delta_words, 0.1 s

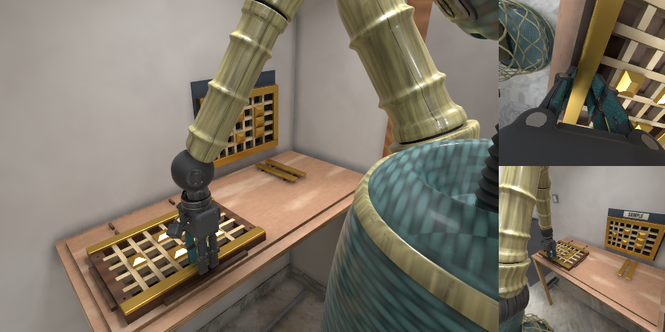R -124 479 548, -1 100 1, -67 -1 75, 29. Camera 533, -1 41 91, 100 3 0

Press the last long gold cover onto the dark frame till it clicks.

R down 2 tipaway 0 close 29
